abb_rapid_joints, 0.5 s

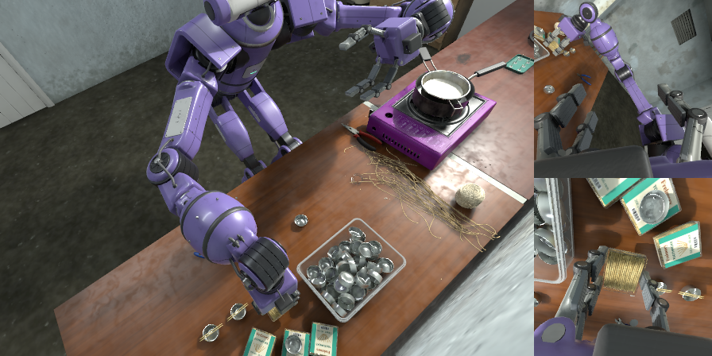R joints 92 70 -37 63 74 -100 13, 717 -421 55, 0 -1 -100, -4 -100 1, 60. L joints 84 76 -20 117 143 -49 24, 513 -2 371, -7 -99 -14, -38 -10 92, 110. Torso joints 261. Camera 892 -485 801, -51 29 -81, 60 79 -10
T_ROB_R: MoveAbsJ [92.3,70.2,-36.8,62.7,74.2,-100.1,12.6], vmax, fine, tool0;
T_ROB_R: g_MoveTo 59.7;
T_ROB_L: MoveAbsJ [83.9,75.7,-19.6,116.9,143.2,-48.6,24.3], vmax, fine, tool0;
T_ROB_L: g_MoveTo 109.9;
Set_torso [261.2];

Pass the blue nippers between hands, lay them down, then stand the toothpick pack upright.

T_ROB_R: MoveAbsJ [75.9,83.8,-29.5,93.8,85.6,-97.8,30.3], vmax, fine, tool0;
T_ROB_R: g_MoveTo 56.0;
T_ROB_L: MoveAbsJ [83.9,75.6,-19.7,116.9,143.2,-48.6,24.4], vmax, fine, tool0;
